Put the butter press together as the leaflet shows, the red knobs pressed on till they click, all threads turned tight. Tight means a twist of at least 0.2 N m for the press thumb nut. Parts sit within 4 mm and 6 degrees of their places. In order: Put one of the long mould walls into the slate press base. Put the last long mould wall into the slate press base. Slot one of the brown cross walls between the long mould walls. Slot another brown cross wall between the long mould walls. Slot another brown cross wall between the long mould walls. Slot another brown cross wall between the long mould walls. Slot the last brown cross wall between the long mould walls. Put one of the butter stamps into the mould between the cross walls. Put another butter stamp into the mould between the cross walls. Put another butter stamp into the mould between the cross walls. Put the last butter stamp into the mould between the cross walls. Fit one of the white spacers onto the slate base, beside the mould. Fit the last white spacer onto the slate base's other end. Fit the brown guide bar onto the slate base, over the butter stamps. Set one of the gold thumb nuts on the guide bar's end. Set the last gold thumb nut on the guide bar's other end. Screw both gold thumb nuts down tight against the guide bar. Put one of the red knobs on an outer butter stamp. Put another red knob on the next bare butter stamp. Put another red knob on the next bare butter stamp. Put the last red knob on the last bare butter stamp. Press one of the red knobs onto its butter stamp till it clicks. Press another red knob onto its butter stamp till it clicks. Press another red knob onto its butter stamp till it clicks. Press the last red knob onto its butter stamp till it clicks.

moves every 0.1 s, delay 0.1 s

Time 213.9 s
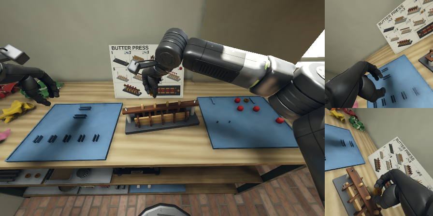C546 R481577348500600500441500581019t515528625i524560626m507564625r490541559l478540554e569541300 L405565327500600500516500401026t515474624i524433626m507432625r490460566l479461560e363551249 E506537

R444502487500491500500e453496504
R445506487e452489500
R456515489t502508498e461495499
R476525494t502509498l500500499e479507500
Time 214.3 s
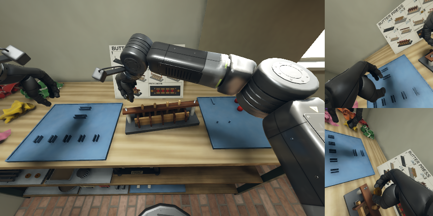C545 R459581343501600500434501575019t515528625i524560626m507564625r490541559l479540554e551538301 L405565327500600500516500401026t515474624i524433626m507432625r490460566l479461560e363551249 E506537

R493527498i500495498m499496498r500501499e492514502
R501517499t502507499i500496499m499497499
R501504499
R501499499t501507498
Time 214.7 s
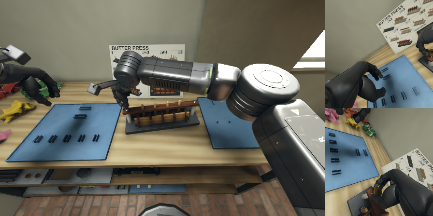C546 R457589343500600500435500576019t516528625i524560626m506564625r490542559l478540553e549542301 L405565327500600500516500401026t515474624i524433626m507432625r490460566l479461560e363551249 E506537

Rr500499501l501500501
R501499499
hold
hold
hold
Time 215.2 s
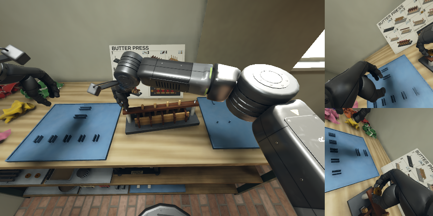C546 R457589343500600500435500576019t516528624i524560626m506564625r490541560l479540554e549542301 L405565327500600500516500401026t515474624i524433626m507432625r490460566l479461560e363551249 E506537

R501500498
R500501498
R501503498
R501504499
R501504499
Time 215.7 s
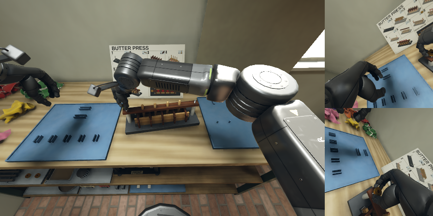C545 R457590343500600500435500576019t516528624i524560626m506564625r490541560l479540554e549543301 L405565327500600500516500401026t515474624i524433626m507432625r490460566l479461560e363551249 E506537

R501502499
R501501499t499506499m501497499
R501501499
hold
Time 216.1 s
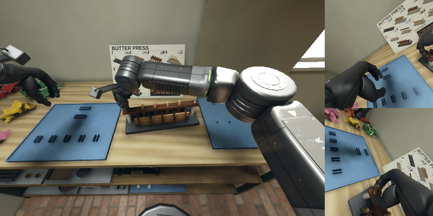C545 R457592343500600500435500576019t515528625i524560626m506564625r490541560l479540554e549544301 L405565327500600500516500401026t515474624i524433626m507432625r490460566l479461560e363551249 E506537

hold
R501499499
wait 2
R501501499t501507499
R501503499500502501500
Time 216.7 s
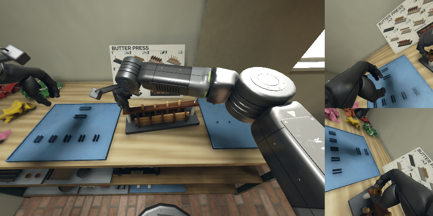C545 R457592343500600500435500576019t515528625i524560626m507564625r490541560l479540554e549544301 L405565327500600500516500401026t515474624i524433626m507432625r490460566l479461560e363551249 E506537

R501503499500511501500
R502500499500522500500
R501500499500528499500t502508498
R501500499501528499500t501506499e478501498
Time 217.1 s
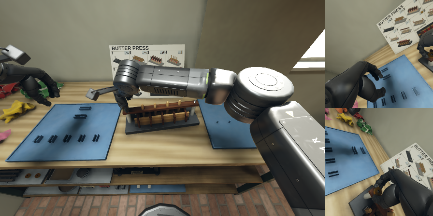C545 R456593343499600500451500587018t515529625i525560626m507564625r490541560l479540554e545542301 L405565327500600500516500401026t515474624i524433626m507432625r490460566l479461560e363551249 E506537

R501500499501518500500t500502500i500499500m500499500
R502500499500508500500t500499500i500501500m500501500
Rt500498500m500501500
Rt500498500i500502500m500502500
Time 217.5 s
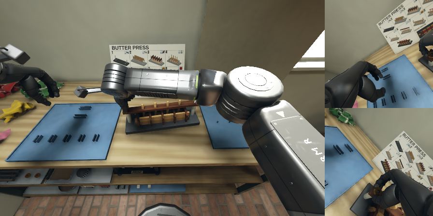C546 R457593343500600500471500596021t515528625i525561626m507565626r490541560l479540554e542543301 L405565327500600500516500401026t515474624i524433626m507432625r490460566l479461560e363551249 E506537

Rt500497500i500502500m500502500
Rt500495500i500507500m500505500r500500501l500500501
Rt500495500i499511499m500506500r500499503l500499502
Rt500497499i499508499m499504500r500498503l500499504
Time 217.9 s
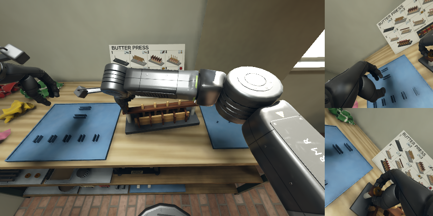C546 R457593343500600500471500596032t515523625i525568626m507570626r490541561l479540555e542543301 L405565327500600500516500401026t515474624i524433626m507432625r490460566l479461560e363551249 E506537

Rr500498503l500499504
Rr500500502l500500502
Ri500499500r500500502l500500502
Rt500501500
Rr500500502
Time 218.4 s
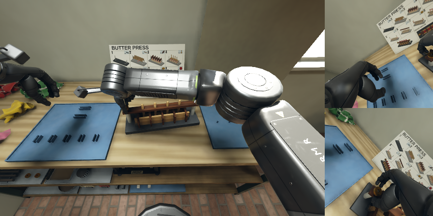C546 R457593343500600500471500596034t515522624i524571625m506572626r490540565l478539560e542543301 L405565327500600500516500401026t515474624i524433626m507432625r490460566l479461560e363551249 E506537

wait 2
R501489499
R503480499t500497500i500503500m500503500
R517472503t500496500i500504500m500504500
R533471506
